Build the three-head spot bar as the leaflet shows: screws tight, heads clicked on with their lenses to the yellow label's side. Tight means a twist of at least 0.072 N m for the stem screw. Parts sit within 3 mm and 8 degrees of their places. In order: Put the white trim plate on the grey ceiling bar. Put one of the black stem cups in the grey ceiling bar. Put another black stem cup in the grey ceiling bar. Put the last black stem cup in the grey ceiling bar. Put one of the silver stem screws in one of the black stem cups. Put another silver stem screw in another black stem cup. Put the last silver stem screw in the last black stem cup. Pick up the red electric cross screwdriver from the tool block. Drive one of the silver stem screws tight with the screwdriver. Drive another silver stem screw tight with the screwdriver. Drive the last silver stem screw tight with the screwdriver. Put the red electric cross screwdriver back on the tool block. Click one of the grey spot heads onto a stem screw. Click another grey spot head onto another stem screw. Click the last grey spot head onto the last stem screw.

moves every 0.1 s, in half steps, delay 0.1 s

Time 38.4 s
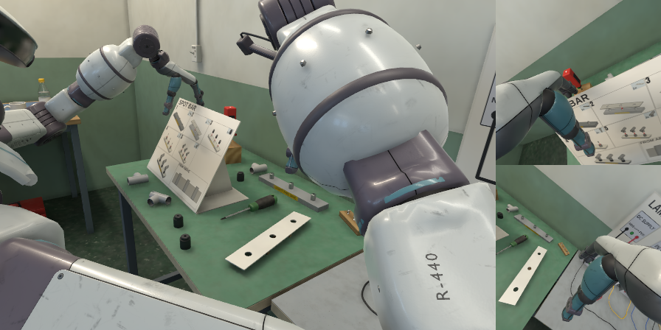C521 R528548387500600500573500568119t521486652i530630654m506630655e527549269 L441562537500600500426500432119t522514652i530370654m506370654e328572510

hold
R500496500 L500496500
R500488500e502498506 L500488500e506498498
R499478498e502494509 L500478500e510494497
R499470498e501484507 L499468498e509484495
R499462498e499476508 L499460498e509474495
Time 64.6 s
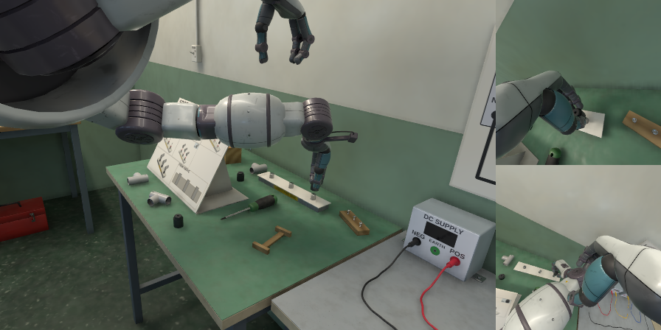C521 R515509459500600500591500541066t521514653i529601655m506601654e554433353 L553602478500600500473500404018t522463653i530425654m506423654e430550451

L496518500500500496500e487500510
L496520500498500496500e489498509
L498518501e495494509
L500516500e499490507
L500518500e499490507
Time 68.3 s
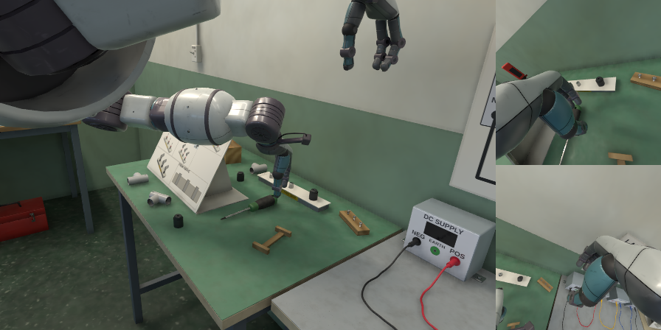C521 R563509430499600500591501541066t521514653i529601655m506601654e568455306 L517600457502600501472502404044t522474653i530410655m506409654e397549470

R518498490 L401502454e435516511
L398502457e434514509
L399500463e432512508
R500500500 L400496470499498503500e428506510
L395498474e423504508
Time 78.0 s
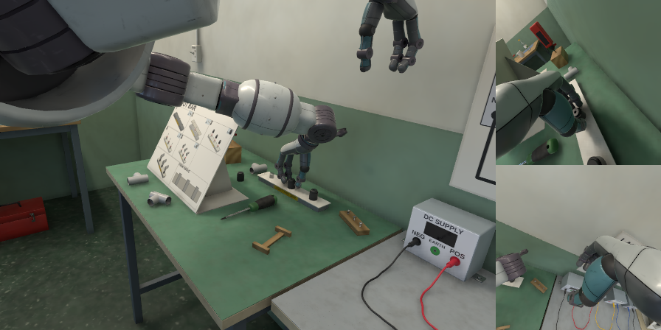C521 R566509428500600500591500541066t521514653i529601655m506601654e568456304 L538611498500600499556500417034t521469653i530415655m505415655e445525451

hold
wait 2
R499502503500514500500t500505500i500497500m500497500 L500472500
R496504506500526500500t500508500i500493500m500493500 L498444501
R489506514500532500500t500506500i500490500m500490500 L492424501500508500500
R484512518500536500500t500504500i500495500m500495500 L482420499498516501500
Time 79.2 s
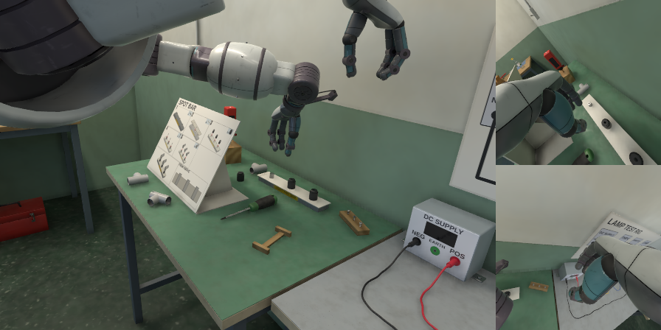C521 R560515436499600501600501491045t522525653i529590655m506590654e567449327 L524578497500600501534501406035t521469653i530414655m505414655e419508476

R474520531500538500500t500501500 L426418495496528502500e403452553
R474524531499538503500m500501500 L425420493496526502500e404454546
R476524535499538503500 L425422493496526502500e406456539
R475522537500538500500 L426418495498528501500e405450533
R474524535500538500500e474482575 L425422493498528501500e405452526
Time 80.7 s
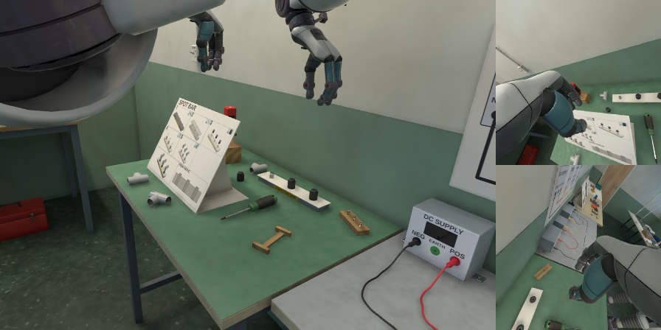C521 R541534464500600506540506408044t522526653i529590655m506591654e550452380 L465516492499600501459501409035t521469653i530414655m505414655e341477489

R481524537503536501500 L465462495498522501500
R481524537503538501500 L482480499498516501500
R482528538503538501500
R482526538502538499500e476522541
R479524537502538499500e476520539
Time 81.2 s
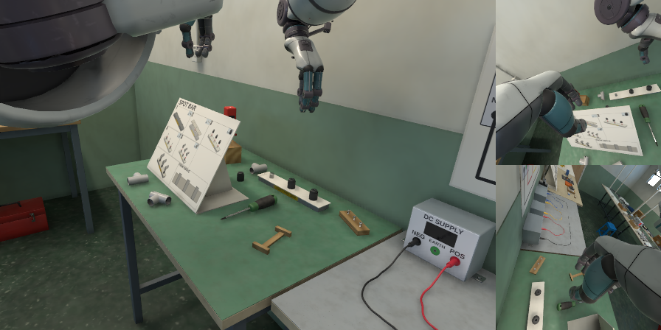C521 R535541474502600508505508400044t522526653i529590655m506591654e544459391 L460510491499600500448500414035t521469653i530414655m505414655e333476487

R477524536502536499500
R477522538503536501500
R477524538503538501500
R478526536502538499500
R478526536502538499500
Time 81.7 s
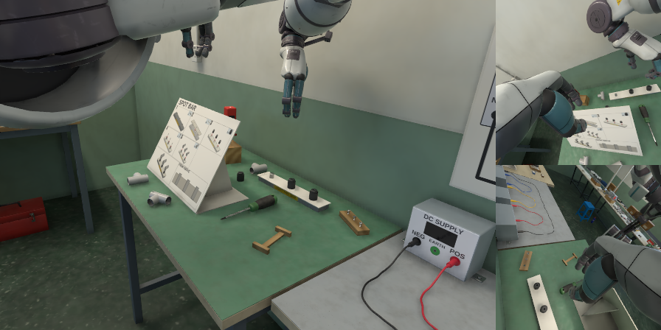C521 R529547484505600507470509405044t522526653i529590655m506591654e537467401 L460510491499600500448500414035t521469653i530414655m505414655e334476487

R475526537501538502500
R473526538501538502500
R473526538502536499500
R474526535502536499500
R472526536501538502500
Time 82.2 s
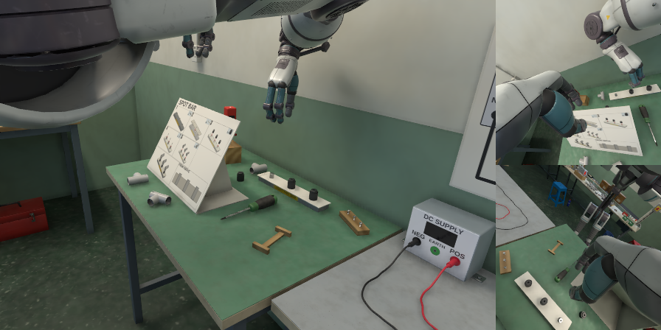C521 R522554494508600505439509421044t522526653i529590655m506591654e531475408 L460510491499600500448500414035t521469653i530414655m505414655e334476487

R472528536501538502500 L500500500
R468528538501538502500
R468528536501538502500
R468528536502538504500
R467530534502538504500
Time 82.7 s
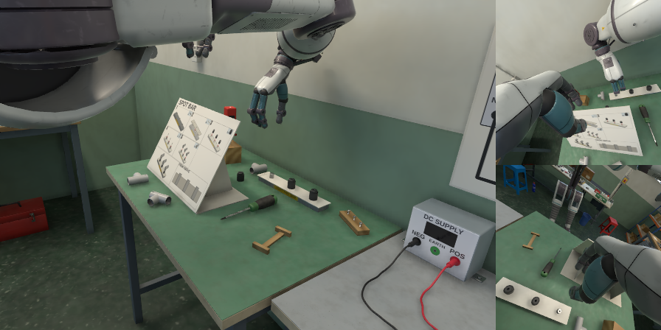C521 R513562504507600502415507448044t522526653i529590655m506591654e526484414 L460510491499600500448500414035t521469653i530414655m505414655e334476487

R466532532502536504500
R466532532502536504500
R464536533502538504500
R466538532502538504500
R467542530502538504500
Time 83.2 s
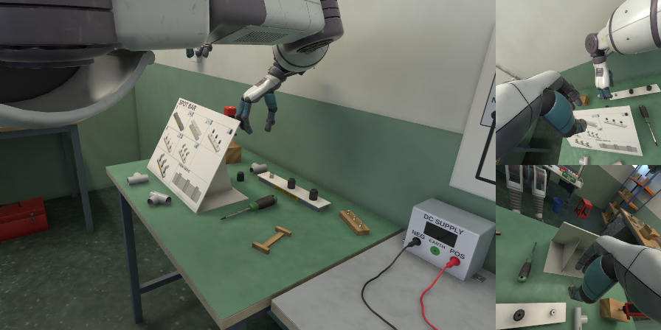C521 R504571512505600499402504480044t522526653i529590655m506591654e523491416 L460510491499600500448500414035t521469653i530414655m505414655e334476487

R467546530502538504500
R468552527503538503500
R471558524503538503500
R475566522503538503500
R476574519504536505500
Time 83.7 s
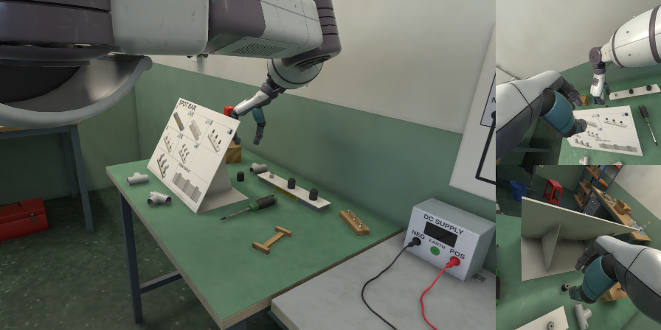C521 R495585519502600498401502516044t522526653i529590655m506591654e523498415 L460510491499600500448500414035t521469653i530414655m505414655e334476487

R480582513503534503500
R487584510503534501500
R492574506504526500500
R496558502504518500500
R500530500
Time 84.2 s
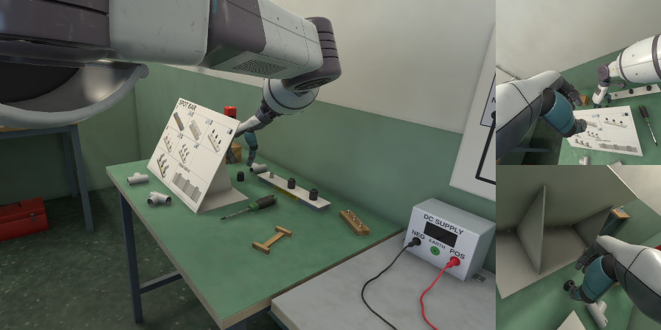C521 R491605522499600499409500541044t522526653i529590655m506591654e524508413 L460510491499600500448500414035t521469653i530414655m505414655e333476487

R501510497
hold
hold
R500518500500500500500
R500532500
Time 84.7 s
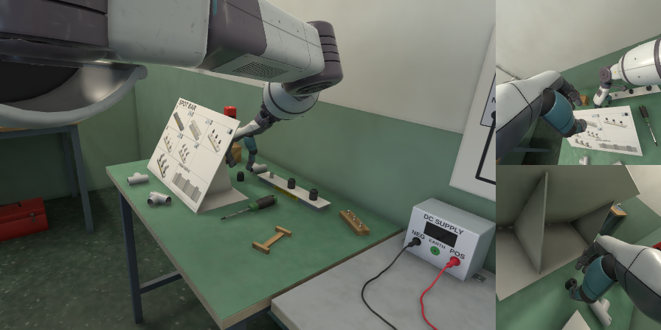C521 R492607522500600500409500542044t522526653i529590655m506591654e524509412 L460510491499600500448500414035t521469653i530414655m505414655e333476487

R500536500
R501528502
R500526500
R497524499
R500514500
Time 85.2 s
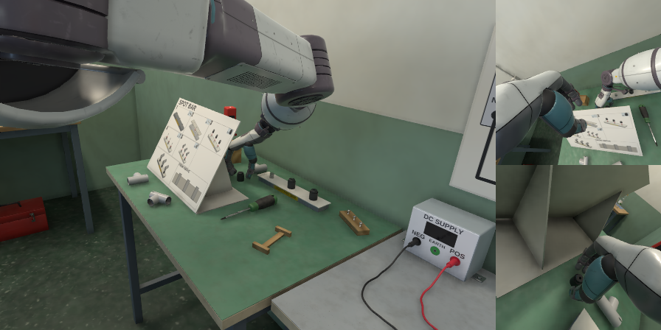C521 R491615522499600499409500542044t522526653i529590655m506591654e521515413 L460510491499600500448500414035t521469653i530414655m505414655e334476487

hold
hold
Rt500502500i500498500m500498500
Rt500506500i500494500m500495500
Rt500509500i500491500m500492500
Rt500511500i500489500m500490500
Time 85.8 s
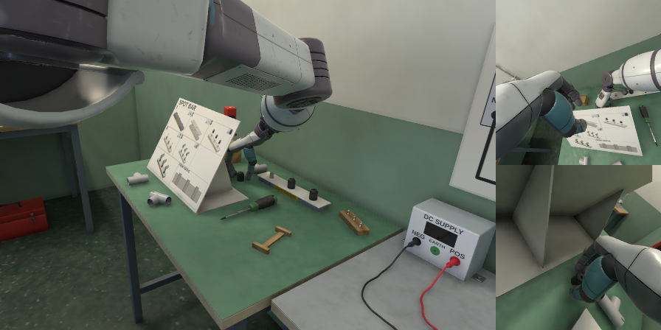C521 R491616522499600499409500542034t522531653i529584655m506586654e521516413 L460510491499600500448500414035t521469653i530414655m505414655e334476487

Rt500506500i500494500m500495500
Rt500504500i500495500m500495500
Rt500499500i500499500m500499500
Rt500506498i500494498m500498499
Rt500509497i500493498m500498499
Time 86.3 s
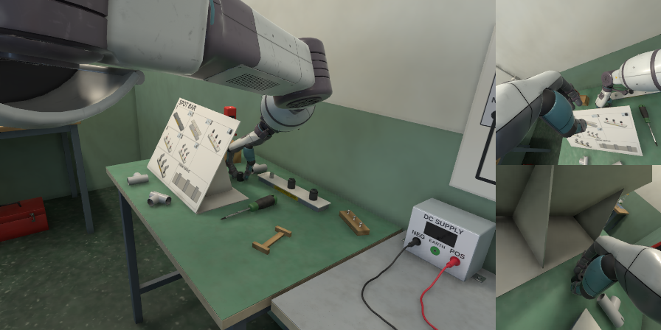C521 R491616522500600499409500542021t522536653i529577655m506579654e521516413 L460510491499600500448500414035t521469653i530414655m505414655e334476487

Rt500508498i500495498
Ri500495499
Rt501508498i500494498m500497499
Rt501510498m500496499
Ri500493498
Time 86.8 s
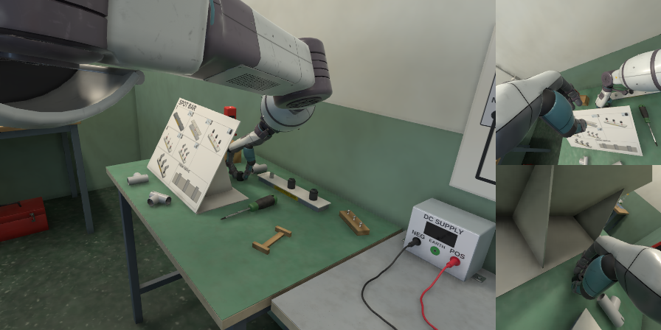C521 R492616522499600499409500542018t521539653i530575654m505578654e521516413 L460510491499600500448500414035t521469653i530414655m505414655e334476487

hold
R500496500t501509498i500494499
R503474501500502500500t501508498i500495499m501497499
R511454500500506500500t501507498i499496499
R539452494502514499500t501506498
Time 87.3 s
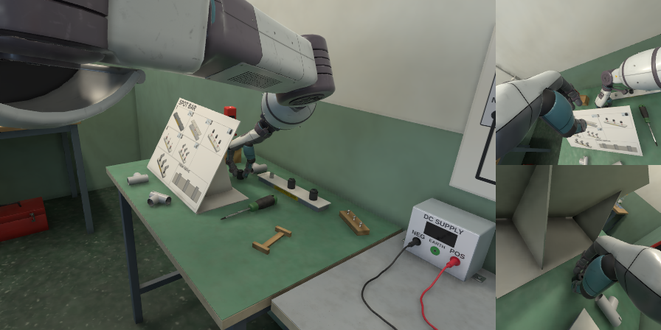C521 R493611522500600500410500544017t522539653i530575655m506578654e524512412 L460510492499600500448500414035t521469653i530414655m505414655e333476487

R565464489503522501500t501505499i499497499m500498499e549462468
R584470487501528502500e550464465
R587468490498530501500t501507498i500496498e545466467
R580476489498526501500t501506499i500497499
R568480492500522500500
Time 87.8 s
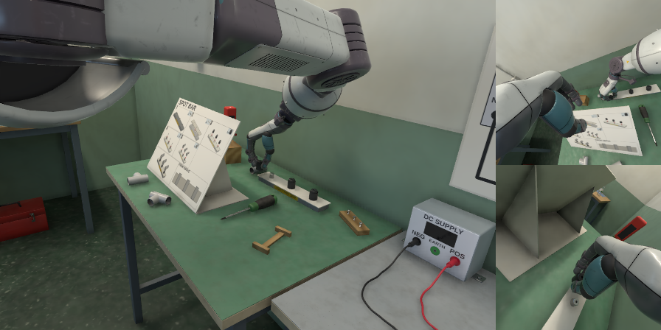C521 R513603519499600500423500564018t522539653i530575654m506578654e536503404 L460510491499600500448500414035t521469653i530414655m505414655e333476487

R545496493500516500500i500496499
R526512495500512500500t500506498
R510516498
R504506500
hold
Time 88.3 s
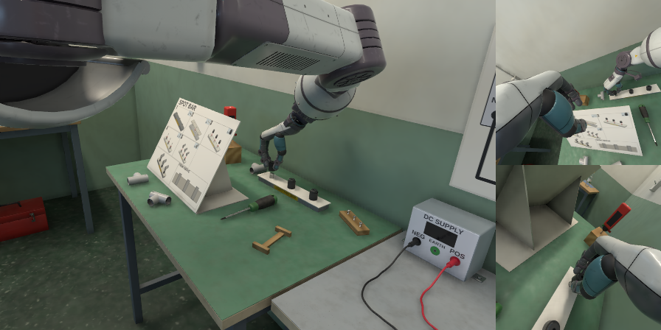C521 R519603519499600500429500571018t522539653i530576654m506578654e539503401 L460510491499600500448500414035t521469653i530414655m505414655e333476487

hold
R501510497t501507499i500495499m500497499
R501520497501500502500
R499526498t501508498
R500524500t500507498
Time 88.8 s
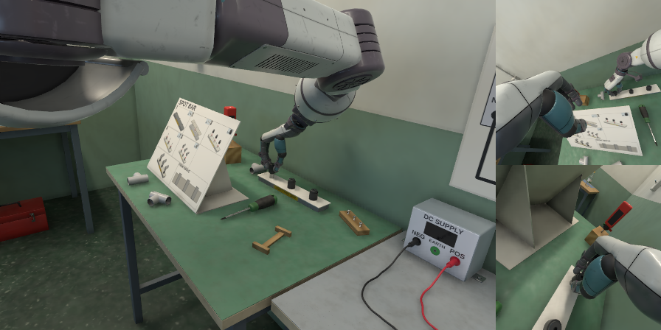C521 R520607518498600500429499571017t522539653i530575655m505578654e539506401 L460510491499600500448500414035t521469653i530414655m505414655e333476487

R500522500t500506498
R500520500t500505499i499497499m501498499
hold
R500504500t500505499
hold
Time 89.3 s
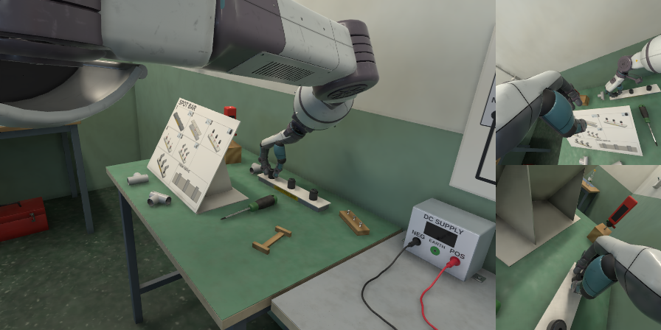C521 R520611518498600500429499571018t522538653i530575655m506578654e538508401 L460510491499600500448500414035t521469653i530414655m505414655e333476487

hold
Rt500504499i500498499
Rt500501500i500499500m500499500
Rt500499500i500501500m500501500
hold
Rt500499500i500501500m500501500
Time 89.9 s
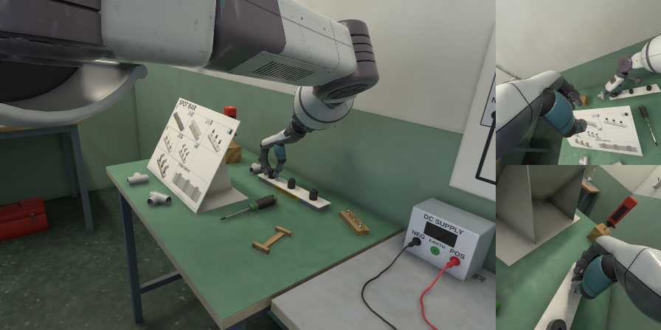C521 R520611518499600500429499571021t522537653i530577655m506579654e538508401 L460510491499600500448500414035t521469653i530414655m505414655e333476487

Rt500499500i500501500m500501500
Rt500497500i500503500m500503500
Rt500494500i500509500m500507500
Rm500506500
Ri500505500m500503500
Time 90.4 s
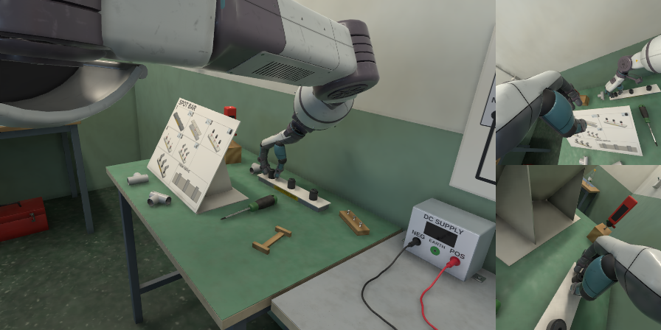C521 R520611518499600500429499571032t522532653i530584655m506585654e538508401 L460510491499600500448500414035t521469653i530414655m505414655e333476487

hold
hold
hold
Rt499500500
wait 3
Lt500501500i500498500m500501499
Lt499510502i498487502m501511493
Lt499526503i495473502m502526472
Lt500534500i493463498m502528454
Lt501532497i495473497m500516453
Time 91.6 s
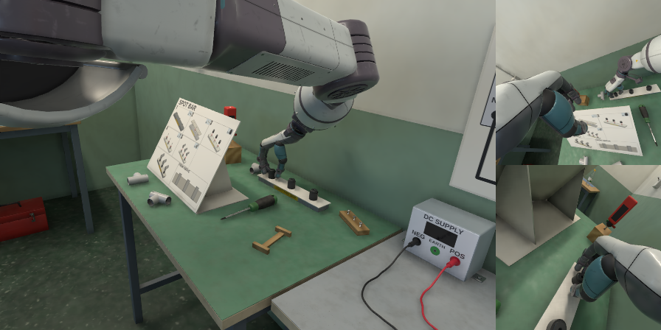C521 R520611518499600500429499571034t521531653i530586655m506586654e538508401 L460510491499600500448500414052t520487656i528395658m509434636e333476487

Lt501521496i495481495m500505470
Li497493498m501502489
Lm501501493
Lm501501495
R500494500 L504502498500502500500t500494501i500501500
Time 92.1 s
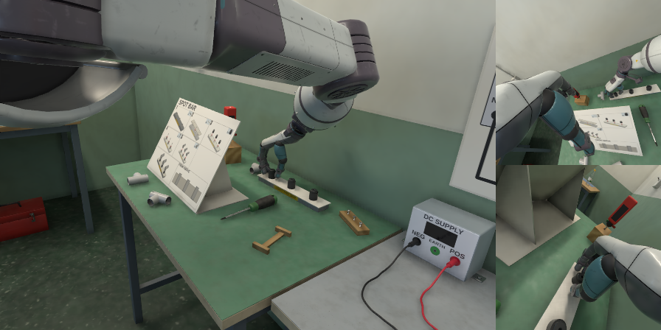C521 R520611518499600500429499571034t521531653i530586655m506586654e538508401 L460510491499600500448500414084t521513652i522371653m508445595e333476487

R500468500 L518514492501510502500t500490501i500505502
R503442497 L535528485502516504500t500488501i500509502
R516432478500504500500 L551542478502518506500t500489500i500510501
R532438453500508500500 L562552473502518506500t500490500i500511500e556514513
R550450430500508500500 L572554469503518503500t500489500i500510500e562516512
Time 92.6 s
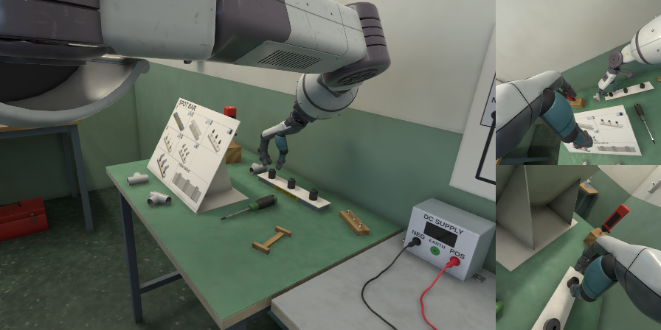C521 R522599515499600500431499572034t521531653i530586655m506586654e545497395 L468517488496600501439499421064t522499653i522382655m509446593e343478489

R560462417499506503500 L572554469503516503500t500490499i500510500e566518511
R565472408499504503500 L570554470503516503500t500490494i499510498e567522508
R565476408499504503500 L569556472503516503500t501489485i500511492e566524506
R564478407498506501500 L567556473503516501500t502490482i501510487e564524503
R564482407498508501500 L566558471503516501500t502494487i503509483e564526501
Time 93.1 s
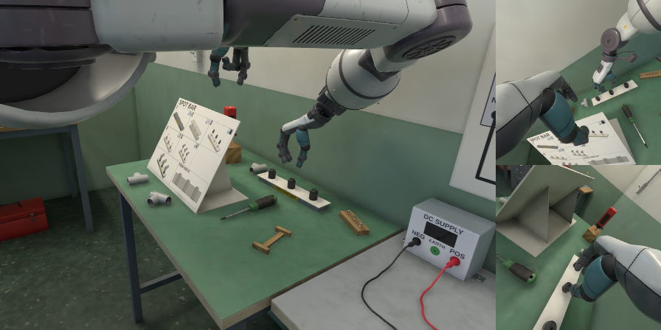C521 R538590493499600501435498576034t521531653i530586655m506586654e561486371 L487532480493600505428498431037t523481643i522400650m509446593e361484491

R564480407499508503500 L566554471503516503500t501494493i503509488e565524500
R566480406499508503500 L566556471503518503500t500492498i502509494e566526497
R566480406500508500500 L568558470503518503500t500490499i501510499e566528495
R566474410500510500500 L569554472503518501500i501511500e564526492
R563474409498512501500 L567556473503520501500i500505500e561528491
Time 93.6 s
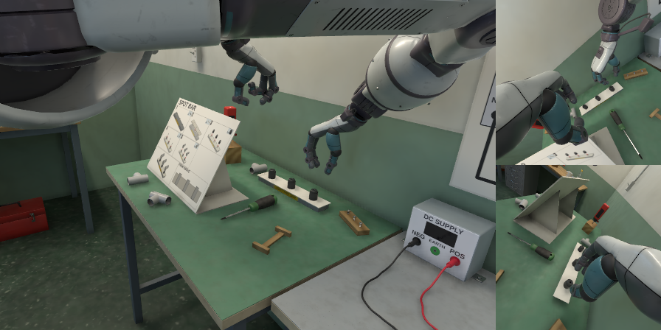C521 R555584468499600502441498581034t521531653i530586655m506586654e571480345 L505547473491599509418497443018t524469634i525416635m509446593e379490491

R560474408499512503500e516494397 L565558474503520503500t500496500i500504500e561528489
R560474408500512500500e514504391 L564558472505520502500t500503500i500501500e562528486
R564474407500512500500 L568556470504520500500t500500499i501507498m500500498e561528484
R562474407498514501500e503508396 L568556470504520500500t500501500i500501500m499500500e562528482
R560474408498514501500e499514398 L567554473503520501500t500496500m500500501e560528478
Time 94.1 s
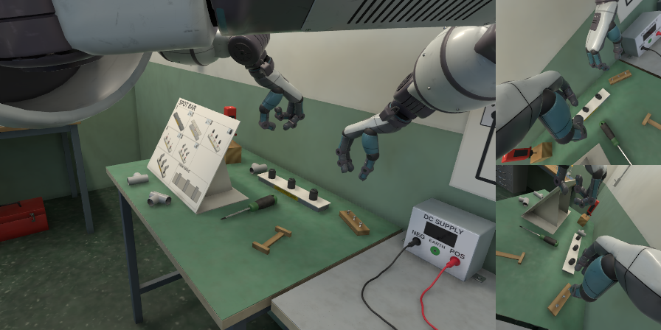C521 R572578443499600502451497587034t521531653i530586655m506586654e574480316 L523562465490599514409496460012t524467633i526423635m509446592e397498487

R560474408497512499500 L566556471503520501500t500496500m500500501e561528475
R559474409497512499500 L566554471504518500500t501496498i501504498m500500499
R553478416496514500500 L568554470504518500500t501492497i502509496m500501496
R547480427496514500500 L569554472504518500500t500499500i500499500m500500501
R535486445497510499500 L569554472504516500500m500500502e564526466
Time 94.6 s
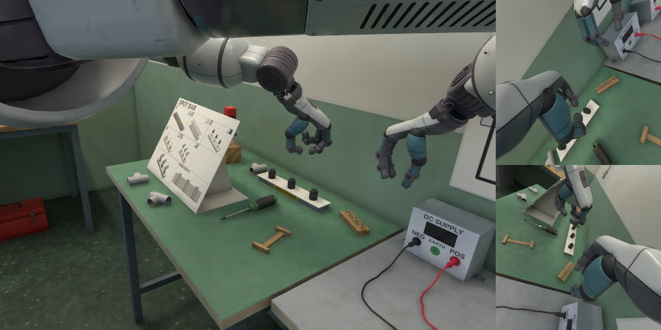C521 R588571420499600501462499593034t521531653i530586655m506586654e571483292 L541577458490598518403495476002t525459631i528428633m508446590e414505479

R523490464498508501500 L569554472504516500500e562524462
R511496484 L569552472504516498500e561528460
L567552473506514498500e560530457
L566558471506514498500e558540453
L566554471506514498500e550568445
